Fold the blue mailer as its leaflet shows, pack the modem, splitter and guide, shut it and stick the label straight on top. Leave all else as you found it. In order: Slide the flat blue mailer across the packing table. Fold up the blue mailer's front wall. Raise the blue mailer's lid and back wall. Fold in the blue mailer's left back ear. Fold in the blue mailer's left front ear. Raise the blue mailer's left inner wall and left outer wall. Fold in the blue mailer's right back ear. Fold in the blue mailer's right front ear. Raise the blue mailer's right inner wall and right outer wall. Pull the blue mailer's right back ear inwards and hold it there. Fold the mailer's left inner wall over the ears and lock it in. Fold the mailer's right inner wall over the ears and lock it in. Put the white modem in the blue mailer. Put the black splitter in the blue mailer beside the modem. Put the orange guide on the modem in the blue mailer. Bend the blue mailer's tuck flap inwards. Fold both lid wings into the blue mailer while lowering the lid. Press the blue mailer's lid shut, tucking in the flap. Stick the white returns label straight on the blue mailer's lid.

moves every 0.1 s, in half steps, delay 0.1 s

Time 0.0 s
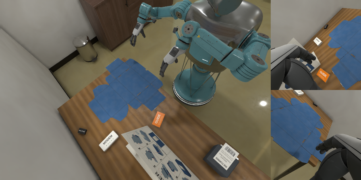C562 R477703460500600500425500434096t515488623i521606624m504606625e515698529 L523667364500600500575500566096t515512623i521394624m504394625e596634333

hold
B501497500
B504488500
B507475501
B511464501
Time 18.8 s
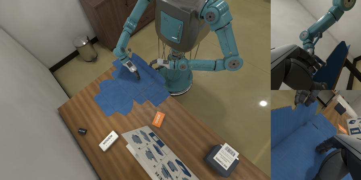C562 R462737407500600499564499423096t515488623i521606624m504603626e460690493 L503725411438577514575564484036t515478624i521428626m504428626e619690383

R482450509508520485500t500500501m500504499 L496490509497494490500
R480472510511526480500m500505499 L494488508500494492500
R476482511511528478500 L496490507500494492500
R476488511511528478500 L496490507497494490500
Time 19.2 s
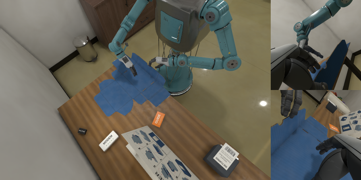C562 R459725409510599504554498416096t515488623i521606624m504605626e456687493 L502723413443581510580558487036t515478624i521428626m504428626e618693385

R475492513513530478500 L496490507497492490500
R474490511513530478500 L493490506500492492500
R477490513511530478500 L493492506500494492500
R477490513511530478500 L493492504499494490500
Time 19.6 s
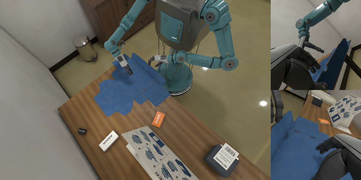C562 R454723411527596509534499406096t515488623i521606624m504606625e455686495 L501721414448585506585553491036t515478624i521428626m504428626e616695387

R477492513511530478500 L491492507499494490500
R477490513511528478500 L491492505500492492500
R477490513510528476500 L491494505500492492500
R477490513512530476500 L490494503500494492500
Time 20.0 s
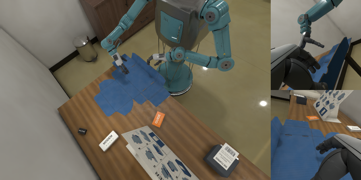C562 R450720414544589508513502401096t515488623i521606624m504606625e454686497 L500720415453588503588547495036t515478624i521428626m504428626e612698389

R477492515513530478500 L488494503500494492500
R477492515511530478500 L488494503500492492500
R477490515511530478500 L491494505499492490500
R477490515511528478500 L490492503500494492500
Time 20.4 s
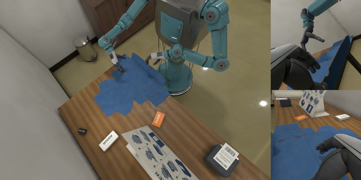C562 R445718417560580503492510401096t515488623i521606624m504606625e453686500 L498719415459591501591541500036t515478624i521428626m504428626e607701391

R477490515511528478500 L488492503500494492500
R477492515511530478500 L488494503502492491500
R479492514511530478500 L488494503502492491500
R478494512511530478500 L490496503499494490500
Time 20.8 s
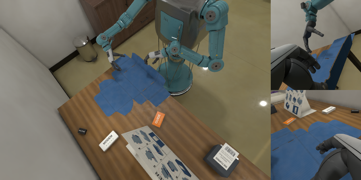C562 R441715419572569495473521406096t515488623i521606624m504606625e452686504 L496717416465594499594535505036t515478624i521428626m504428626e600704393

R476494511512530476500 L491496505499494490500
R475498509512528476500 L489496505500492492500
R475500507511528478500 L489496505500492492500
R472506506511530478500 L489498505502492491500
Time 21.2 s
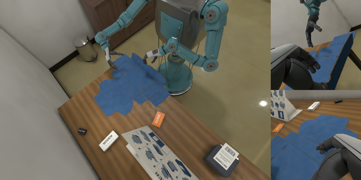C562 R436714421581557484458535416096t515488623i521606624m504606625e452687506 L494717417472596498595528510036t515478624i521428626m504428626e593706395

R471508502511530478500 L491498505502492491500
R471510500511530478500 L491498505500494492500
R470512498511530478500 L491500505500494492500
R470514498513530478500 L491502507502492491500
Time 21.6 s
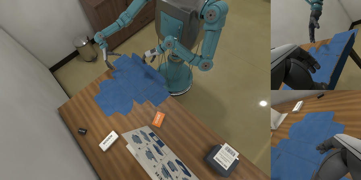C562 R431715421584545469448548430096t515488623i521606624m504606625e452687507 L492716418478597497596522515036t515478624i521428626m504428626e586707398

R470512498511528478500 L490500509502492491500
R472512497511528478500 L490500509502494491500
R472512497511530478500 L491502507502494491500
R472512497511530478500 L491504507502492491500
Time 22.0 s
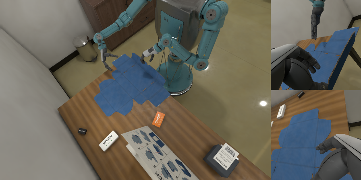C562 R424717420582535455444563446096t515488623i521606624m504606625e451686506 L490716419484599497597516520036t515478624i521428626m504428626e580708401

R472510497511530478500 L492504508502492491500
R472510497513530478500 L492504508502492491500
R472512497513530478500 L491502507502494491500
R472512497511530478500 L489502507502494491500
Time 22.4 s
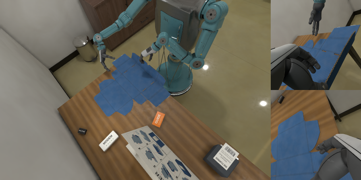C562 R418719419575526440445576464096t515488623i521606624m504606625e451686505 L489717421491600498596509526036t515478624i521428626m504428626e575708404

R474512497509528479500 L492504508502494493500
R483506498507518488500 L495502505501496496500
hold
hold
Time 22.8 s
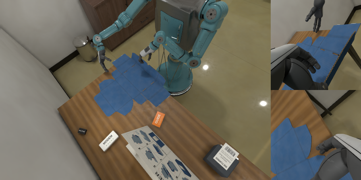C562 R413721418566520428451585479096t515488623i521606624m504606625e451685504 L488718422496600499595504530036t515478624i521428626m504428626e570708406

hold
L499516498t500495500i500506500m500506500
L500532494500502500500
L502538493i500507500m500506500
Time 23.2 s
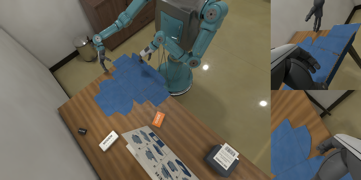C562 R413721418566521428451585480096t515488623i521606624m504606625e451685504 L487719422496600499595504530033t515477624i521429626m504429626e571708406

L502538493500504500500t500496500i500507500m500506500e522502490
L500538494t500496500i500507500m500506500e522500488
L500534494500502500500t500496500i500507500m500506500
L501522496t500496500i500507499m500506499
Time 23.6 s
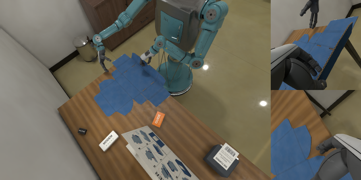C562 R413721418566521428451585480096t515488623i521606624m504606625e451685504 L488727421497600498596504528019t515472624i521439626m504438626e575708404

Lt500496500i500507499m500506499
Lt500495500i500506500m500505500
Lt500501500i500501500m500504500
Li500500499m500505500
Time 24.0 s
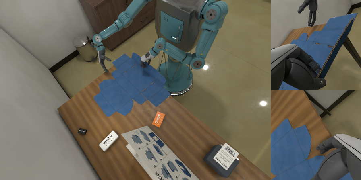C562 R413721418566521428451585480096t515488623i521606624m504606625e451685504 L488730420497600499596504527009t515469625i521445626m504445625e577708404

Lt500494499i500506498m500500499
L500500500500502500500t501487497i499510497m500501499
Lt501482495i499513496m500502498
Li499514495
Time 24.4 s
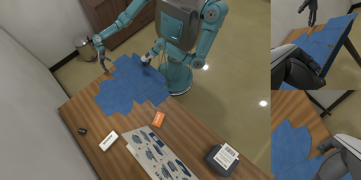C562 R413721418566521428451585480096t515488623i521606624m504606625e451685504 L488730420496600499596504527006t515467624i521445626m504448624e577708404

L501502502i499515494
Lt501488496i498514495
hold
R500502500 L501498502i499514494
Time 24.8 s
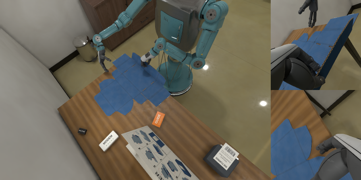C562 R413721418566521428451585480096t515488623i521606624m504606625e451685504 L488729420496600498596505527002t516464624i521445626m504450623e577708404

R501506496 L501472502499500502500
R504512491499502498500 L502440501498500509500
R505514488500504500500 L502422499497500511500
R505514488500504500500 L502420499497500511500t500487496i497513495m500501500
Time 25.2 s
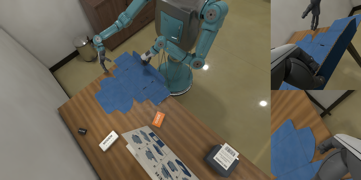C562 R413722417566521427451585480096t515488623i521606624m504606625e451685503 L488723420493600498596508527000t516464624i522447626m504450623e576708404

R503514489 L500420500497500511500e470488483
R506516486500502500500 L501428502497500511500e468478465
R521512471 L500454500t502488496i500513495m500503499e477482469
R539508454
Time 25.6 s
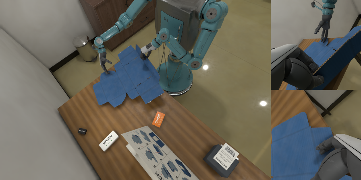C562 R414725415564520426451585481096t515488623i521606624m504604626e452686501 L488707420484599495595517527000t515462623i520448626m504449624e570705400

R547506444m499504499 L500498500500502500500
R550504441
R551506442m499504499
R547506445 L500504500
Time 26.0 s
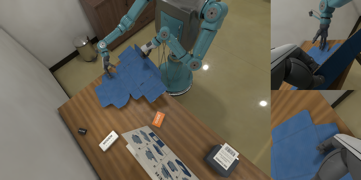C562 R422725404564521426450585481096t515488623i521606624m505605626e456688496 L488705420483598495595518526000t516463624i523448626m504451623e569704398

R532506464m499504499e508502485 L503530503503500495500
Rm498504499e501500498 L504560505504500491500
L504576505503500489500
R500500500499500498500 L505576505503500489500e530512519
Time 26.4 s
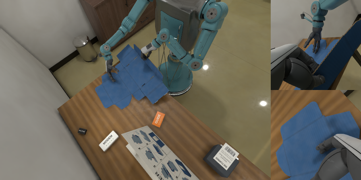C562 R428726396563521426450585481096t515488623i521606624m504607625e458689493 L488711421487599496595514527000t517463624i523448626m504451623e572706399

L505578505503502489500e527512522
Rm499502500 L504572505503502489500
L503546503
Rt500499500m499501500 L502516499501500498500
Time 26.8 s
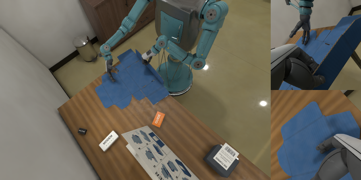C562 R428726396564521426450585481096t515488623i521606624m504608625e458688493 L490727422495600498596505527000t517463624i523448626m504452623e578708403

Rm499501500
R502504499
Rm499501500 L500506500499500498500t499490496i498510496
Lt500497499i499503499
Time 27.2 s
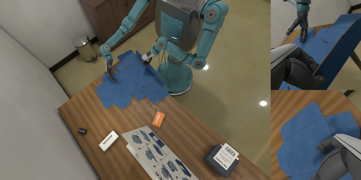C562 R428726397563521426450585481096t515487623i521606624m504607625e458688493 L490729422496600499596504527000t517463624i523449626m504452623e578708403

Rm499500500 Lt500501500i500499500m500499500
Lt500501500i500498500m500498500
Lt500501500i500498500m500497500
Lt500501500i500497500m500497500
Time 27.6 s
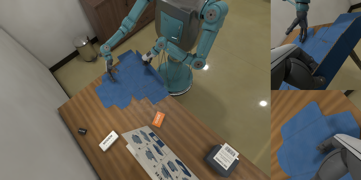C562 R428726396563521426450585481096t515487623i521606624m504607625e458689493 L490730422496600499596504527003t517466624i522447626m504451623e578708403

Lt500505500i500493500m500492501
Lt499512500i500486500m500485502
Lt498519499i499482500m500481502
Lt498524499i499481500m500480502
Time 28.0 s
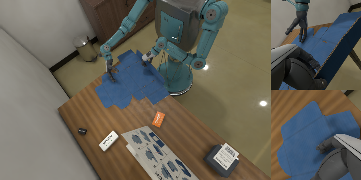C562 R428726396564521426450585481096t515487623i521606624m504607625e458689493 L490730422496600499596504527023t517475624i522437626m504439624e578708403

Li499482500m500481501
Lt500515500i500483499m500481500
Lt500513501i500483500m500482500
Lt500515500i500483500m500482500
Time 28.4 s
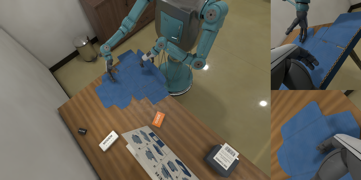C562 R428726396564521426450585481096t515487623i521606624m504607625e458689493 L490730422496600499596504527070t515498624i522413625m504414625e578708403

Lt500512499i499487500m500483500
Li500490498
hold
Li500497499
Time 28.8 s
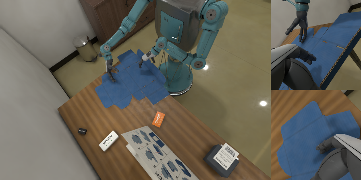C562 R428726396564521426450585481096t515487623i521606624m504607625e458689493 L490730422496600499596504527096t515512623i521397625m504395626e578708403

Rm499500499
hold
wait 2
L500496500500502500500
Rm499502500 L498474499499514502500
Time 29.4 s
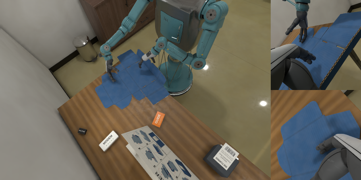C562 R428726396564521426450585481096t515487623i521606624m504606625e458689493 L490730422496600499596504527096t515512623i521394624m504394626e578708403

L496450495499528504500
L495444491499534504500
L493450489497536505500
Rm500501500 L487466485495536504500
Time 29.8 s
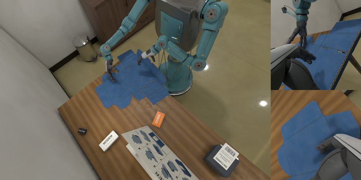C562 R428726396564521426450585481096t515487623i521606624m504606625e458689493 L489721421494600499599506510096t515512623i521394624m504394626e576706397

L486480479491534505500
L482492474489532505500
L482498472489532505500
Rm499502500 L481500470489534505500
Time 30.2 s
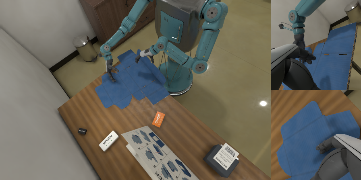C562 R428726397564521426450585481096t515487623i521606624m504606625e458689493 L486716417490599495598510484096t515512623i521394624m504394626e574701388

L480500472489534505500
L480502472489534505500
L481504470489532505500
L483510469487532506500
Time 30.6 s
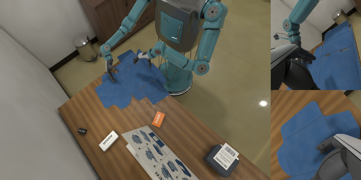C562 R428726397564521426450585481096t515487623i521606624m504607625e458689493 L482716411484598490591511459096t515512623i521394624m504394626e574695381

L484518471486532508500
L482532472484530509500
L484544471482528509500
L483554469480528510500
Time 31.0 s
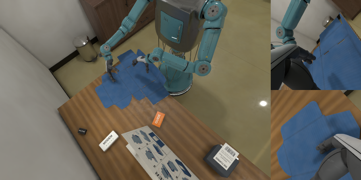C562 R428726396564521426450585481096t515487623i521606624m504607625e458689493 L478720405476596484578510439096t515512623i521394624m504394626e574691377

L486554471480526510500
L491536482487516506500
hold
hold
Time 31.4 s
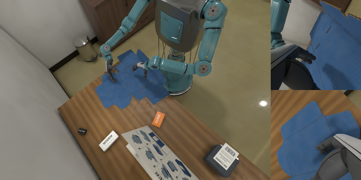C562 R428726396564521426450585481096t515487623i521606624m504607626e458689493 L475730399467591477566505425096t515512623i521394624m504394626e574690376

hold
L500516500
Rm500501500 L500532500
L501538502
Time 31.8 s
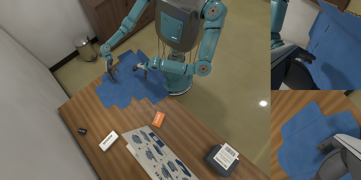C562 R428726396564521426450585481096t515487623i521606624m504607626e458689493 L474732399467591477566505425096t515512623i521394624m504394626e574691376

L500536500
Rm499501499 L500536500
L500536500
L500524500
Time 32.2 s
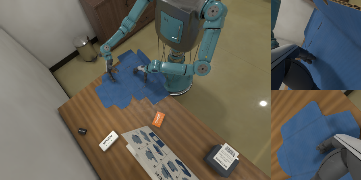C562 R428726397564521426450585481096t515487623i521606624m504606625e458689493 L474739399466591477566505425096t514514622i521394624m504394626e574693378

L503520495500500500500t502497501
Lt504496502
Lt504495502
R499502504500502500500m500501500 Lt505494502
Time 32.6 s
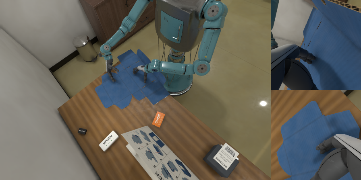C562 R428726397564521426450585481096t515487623i521606624m504606625e458689493 L474740399467591475567504426096t512515622i521393624m504394626e574693379

R506500529500510500500
R516496558500516500500 Lt506494503i501501501
R521490569496516501500 Lt506493503
R523482560489512505500 Lt507493503i501502501
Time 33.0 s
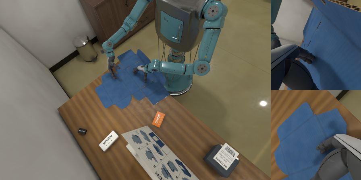C562 R431725405557521421449584485096t515487623i521606624m504607625e460694502 L474740399467591475567504425096t513514622i521393624m504394626e574693379

R522476544480504512500m500499500 Lt507493503
R523474531476498519500 Li501503501
R525474524475494523500 Lt508492503
R529478521474494528500
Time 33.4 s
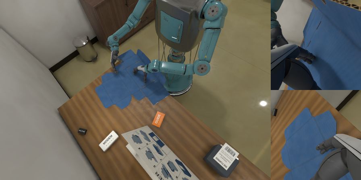C562 R436720414553516417439576476096t515487623i521606624m504606625e466701519 L474740399467591475566504425096t513514622i521393624m504394626e574693379

R531484521477494531500 Li500504502
R529488521479494531500 Lt508491503
R529492521479494531500 Lt509491503
R531496521477494531500
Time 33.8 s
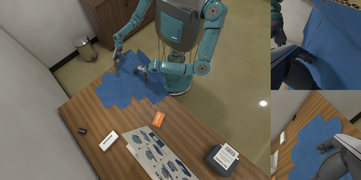C562 R442716419553514417426555462096t515487623i521606624m504606625e473704529 L474739399467591475566504425096t514514622i521394624m504394626e574693379

R531500523479494531500 Lt509490503
R531502523479494531500
R536504525479494531500
R541506528481496530500 Lt509489504
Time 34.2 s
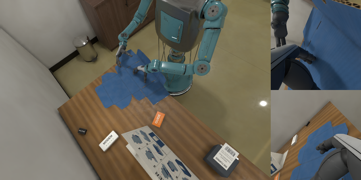C562 R449716424554514417418530452096t515487623i521606624m504606625e479705537 L474739399467591475566503425096t515514622i521395625m504394626e574693379

R550506532487496520500
R558508536492498510500
R558514538 Lt509489504
R555522535 Li500501501
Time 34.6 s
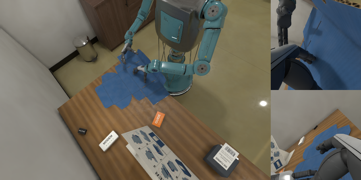C562 R460717431553514417416514448096t515487623i521606624m504606625e487705546 L474739399467591475566504425096t515513623i521395625m504394626e574693379

R545524527 Lt509488504i500501501
R527520515 Li500501501
R485496490
R442474462501500498500
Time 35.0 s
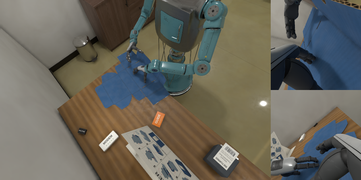C562 R468721436553514417416514448096t515487623i521606624m504606625e495704553 L474739399467591474566503425096t515512623i521394624m504394626e574693379

R419476446503500497500 Li501502501
R414492443505500495500 Lt510489503
R416514444506502490500
R418534450509502487500
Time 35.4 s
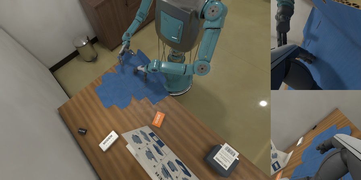C562 R452717425554514417416518449096t515487623i521606624m504606625e483705543 L474739399467591474566503425096t515512623i521394624m504394626e574693379

R426552464508502490500
R434556487507502496500
R448536523509504504500
R455512554516506512500 Lt509488503
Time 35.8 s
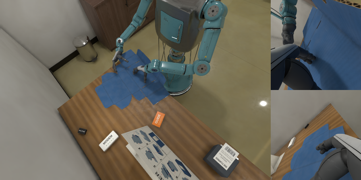C562 R437727420554515417417526450096t515487623i521606624m504606625e476705529 L474739399467591474566503425096t515513623i521394624m504394626e574693379

R464498564522506519500 Li500502501
R469494560527506522500
R476494554527508524500
R481498551527508524500
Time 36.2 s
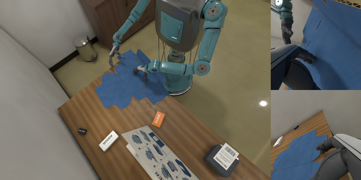C562 R429728434547536419412521458096t515487623i521606624m504606625e471700540 L474739399467591474566503425096t515513623i521394624m504394626e574693379

R498508538527512522500
R514518521526516520500
R531526506525522516500 Lt509487504
R537528498523524514500
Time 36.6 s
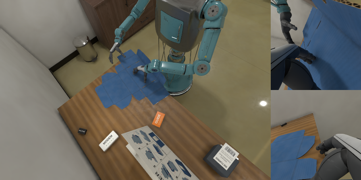C562 R430730441532557424405514471096t515487623i521606624m504606625e474699547 L474739399467591474566503425096t515513623i521394624m504394626e574693379

R526520495513518509500
hold
R498504499
hold
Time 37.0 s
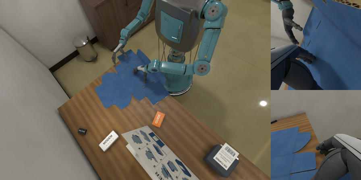C562 R434734441521564426402511482096t515487623i521606624m504606625e487706543 L474739399467591474566503425096t515512623i521394624m504394626e574693379

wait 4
R497502497 Li500503501
hold
R499502498
hold
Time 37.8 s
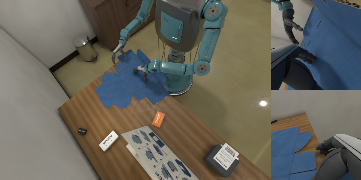C562 R434734440521564426402511482096t515487623i521606624m504606625e486706542 L474739399467591474566503425096t515512623i521394624m504394626e574693379

Lt509488503e507510511
Le509526526
L502520501e510536543
Le510540551
Li501502500e507538554
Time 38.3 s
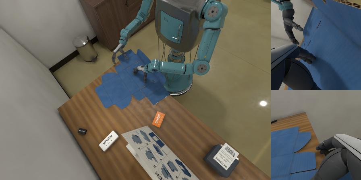C562 R434734440521564426402511482096t515487623i521606624m504606625e486706542 L474739399467591474566503425096t515513623i521395624m504394626e574697383

Le504536553
Lt510487503
hold
Lt510486504i501504501
